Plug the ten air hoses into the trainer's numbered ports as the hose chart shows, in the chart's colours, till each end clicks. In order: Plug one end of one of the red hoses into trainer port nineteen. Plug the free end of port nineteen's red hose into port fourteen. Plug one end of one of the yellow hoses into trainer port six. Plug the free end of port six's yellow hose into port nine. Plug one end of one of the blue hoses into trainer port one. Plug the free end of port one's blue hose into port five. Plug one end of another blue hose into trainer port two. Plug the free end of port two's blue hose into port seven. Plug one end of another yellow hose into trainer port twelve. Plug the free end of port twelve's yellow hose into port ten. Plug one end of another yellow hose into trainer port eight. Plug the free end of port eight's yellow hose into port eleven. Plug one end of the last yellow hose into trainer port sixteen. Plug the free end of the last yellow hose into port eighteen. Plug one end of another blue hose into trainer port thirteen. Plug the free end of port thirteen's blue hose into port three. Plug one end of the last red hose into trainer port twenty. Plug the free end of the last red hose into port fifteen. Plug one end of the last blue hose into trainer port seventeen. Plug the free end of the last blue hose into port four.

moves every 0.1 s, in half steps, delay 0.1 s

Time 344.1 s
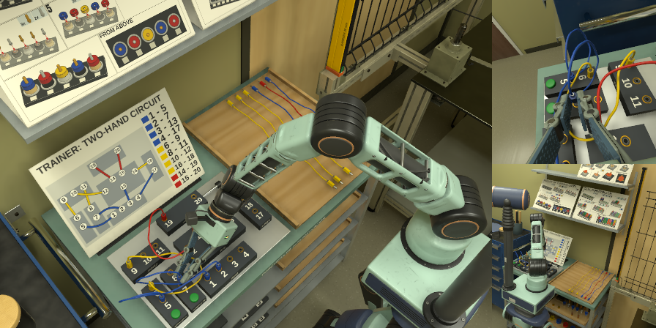C552 R460781379451572451428497569013e538658393

R500510500
R500510500
R500510500
R500510500
R500512500
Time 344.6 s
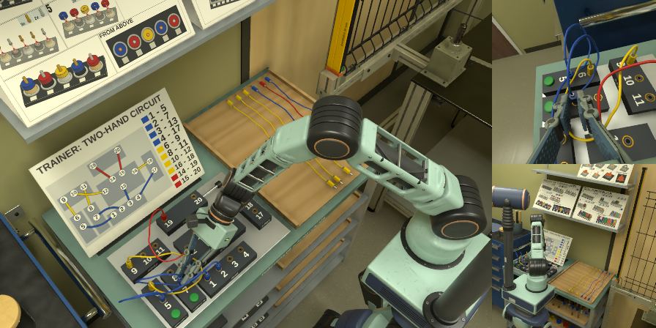C552 R460784379451572451428497569013e537659393

R500514500
R500516500
R500516500
R500520500
R500522500
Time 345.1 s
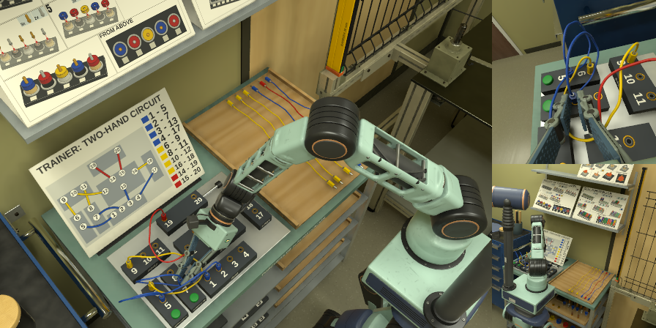C552 R460785379450571451428497569013e536661394

R500526500
R500528500
R500530500
R496504499500500500500
R499502498503500497500
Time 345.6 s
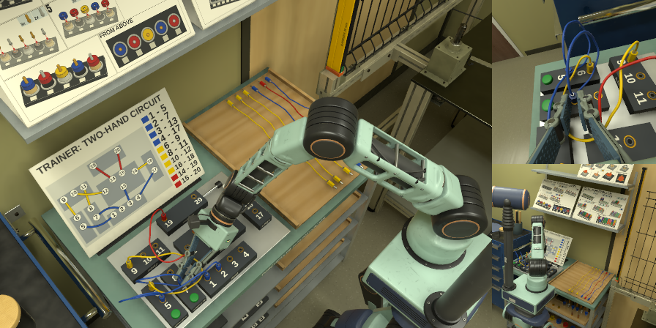C552 R460786379449570450428497569013e535662395

hold
hold
hold
hold
R502502499502500499500
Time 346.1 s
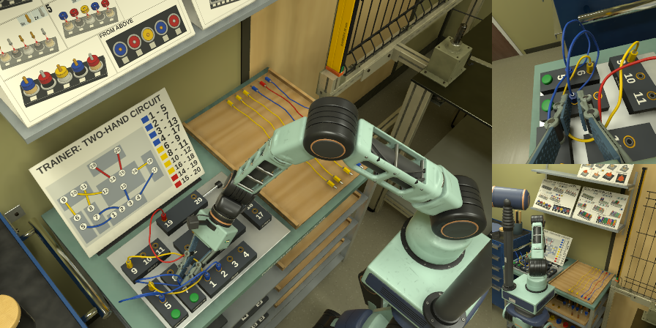C552 R460786379450571450428497569013e536661394

R502486499
R502464499501500498500
R501436498
R502428499502500499500
R500466500
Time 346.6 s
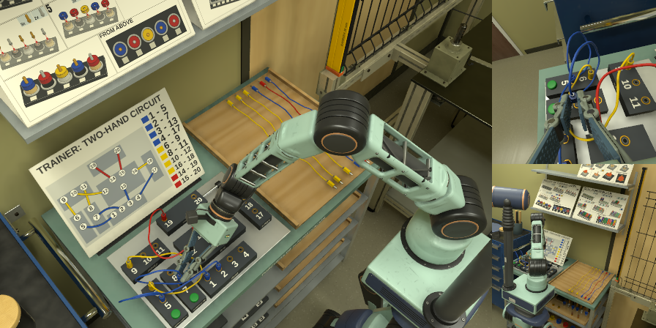C552 R460777379450572452428497569013e540656393

R500510500501500498500
R500534500
R501532502
R501518502
R500506500502502499500
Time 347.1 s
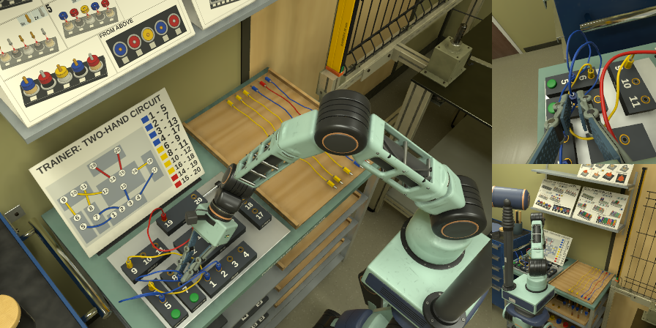C552 R460779379451573452428497569013e540656393

hold
R499498498500500500500
R500500500
hold
hold
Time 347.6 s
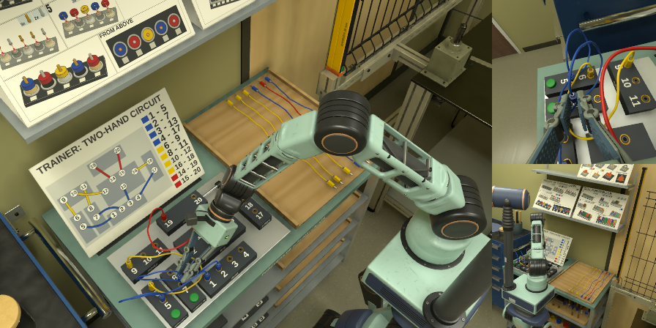C552 R460780379451574453428497569013e540656393

hold
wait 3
R498504501e495504491
R496510499e492508492
R496512499
R498512501
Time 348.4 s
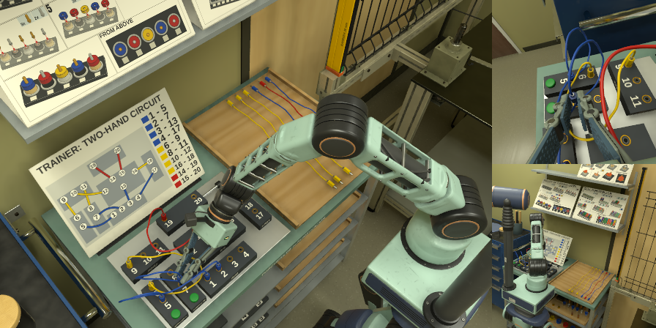C552 R460781379451573453428497569013e539657392

R501510502
R500510500
R500512500
R500512500
R502512499
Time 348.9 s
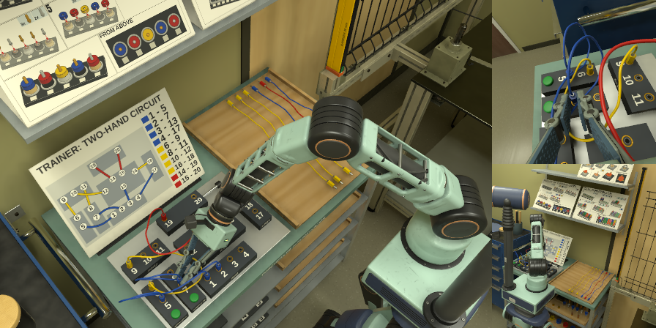C552 R460784379451573453428497569013e537659392

R500514500
R500516500501500498500
R500518500
R500520500
R500522500
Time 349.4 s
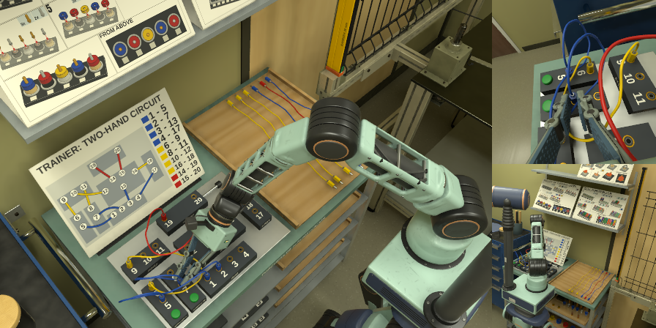C552 R460785379451573452428497569013e536660393

R500526500
R500526500
R500526500
R500532500
R498504501501500498500
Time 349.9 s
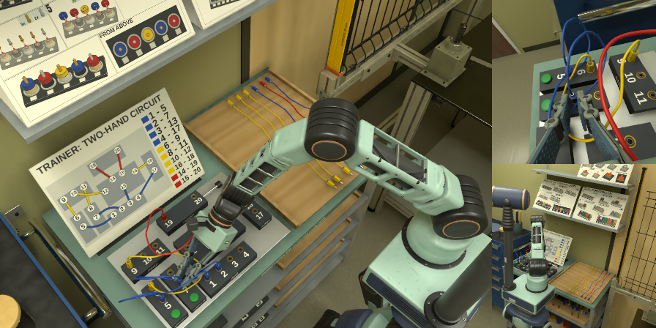C552 R460786379450572452428497569013e535662393

hold
hold
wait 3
R500500500500500500500
hold
hold
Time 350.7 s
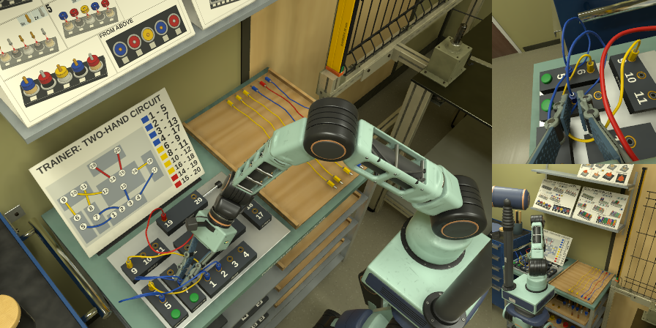C552 R460786379451573452428497569013e536661394

hold
R500500500500500500510
hold
hold
hold
hold
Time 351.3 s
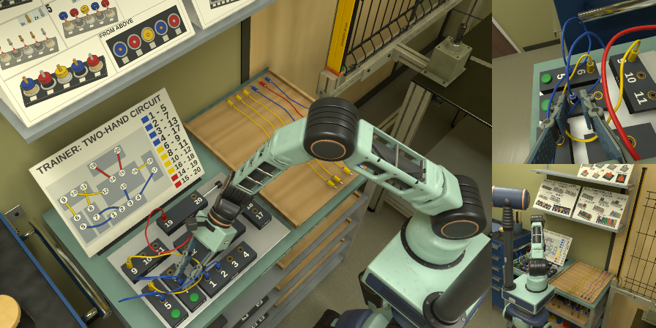C552 R460786379451573452428497569023e536661394

hold
R508482506503500497500
R517458516505500497500
R528430528510494499500
R537412538516488500500
R540396541523484500500
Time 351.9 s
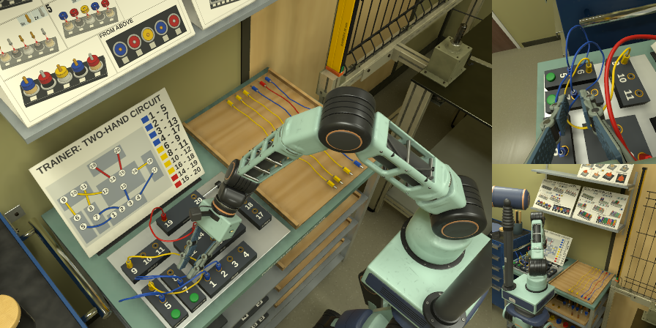C552 R463778382453575454427495568023e542654393

R537390540527480499500
R536392548532476498500e579440469
R539408560534476497500e569454473
R544448586532476498500
R548490609531478498500
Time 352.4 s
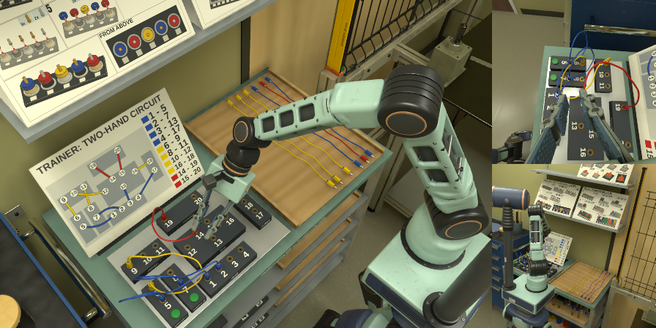C552 R475749397460587470415478547023e563636387

R548512620529478499500
R552516619529478499500
R553516620531480498500
R550518617531480498500
R550518619529480499500
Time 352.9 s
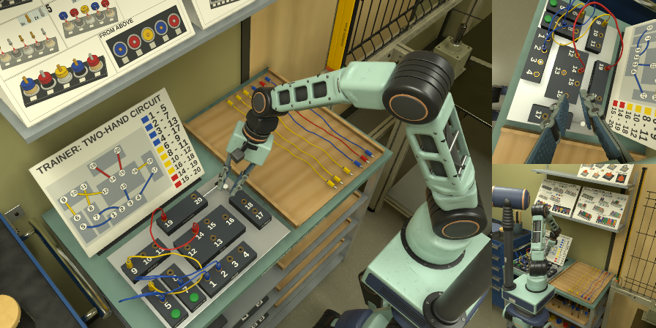C552 R489752429466593487408469522023e567634393

R552516619529480499500e496504524
R550516619531480498500
R549516615531480498500
R550516617529480501500
R552516619529480501500
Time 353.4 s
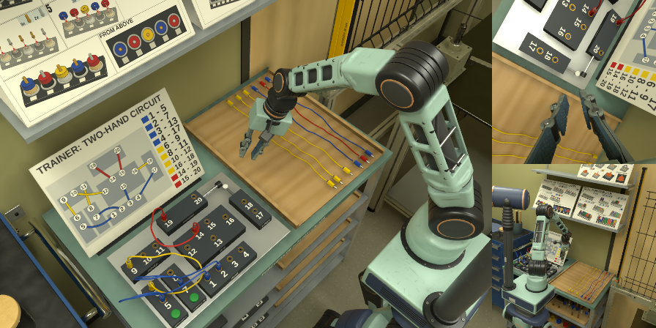C552 R503756461467594506406467495023e566635401

R550516617529480499500
R546518618531480498500
R528524619531480500500
R506532616531480500500
R477544614531478500500e485548576
